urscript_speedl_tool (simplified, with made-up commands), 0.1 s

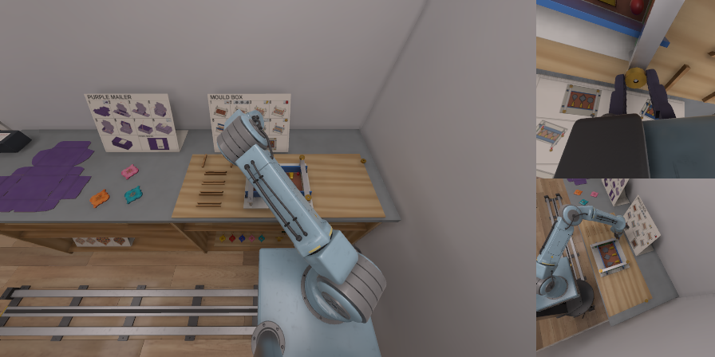R -66 648 613, -1 100 0, -87 -1 -49, 26. Base. Head 0 54. Camera 741, 0 81 59, 100 0 0

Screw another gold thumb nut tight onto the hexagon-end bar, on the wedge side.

speedl(in_tool([0.031, 0.005, 0.001, 0.08, -0.01, 1.86]), a=5)
rq_move(197)
set_base([0.000, 0.000, 0.00])
set_head([0.00, 0.00])
